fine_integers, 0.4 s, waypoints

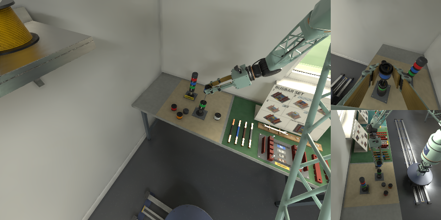R 798 315 284, -18 76 -63, 97 23 0, 48. Camera 47 247 873, 56 31 -77, 48 -87 0
79850,31513,28443,-14632,-18432,-6961,4777

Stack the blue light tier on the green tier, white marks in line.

79812,31503,23177,-14561,-18467,-6932,4000
